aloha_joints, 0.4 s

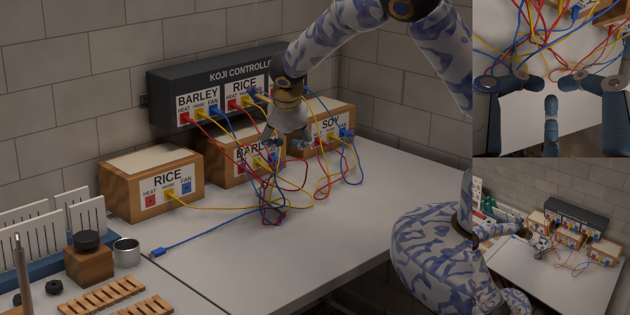R joints -66 33 -53 113 -12 32 138, 539 72 980, 40 -41 -82, -35 -89 27, 20, tips 0 -18 133, 15 9 132, -16 9 133. Torso joints 536. Base. Camera -500 1107 1548, 70 -60 -38, -65 -76 -1
[-1.158, 0.577, -0.919, 1.965, -0.202, 0.558, 2.412, 0.14, 0.000, -0.018, 0.133, 0.015, 0.009, 0.132, -0.016, 0.009, 0.133, 0.536, 0.000, 0.000, 0.000]

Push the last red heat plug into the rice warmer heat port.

[-1.182, 0.846, -0.857, 1.787, 0.045, 0.817, 2.747, 0.14, 0.000, -0.018, 0.133, 0.015, 0.009, 0.132, -0.015, 0.009, 0.133, 0.536, 0.000, 0.000, 0.000]
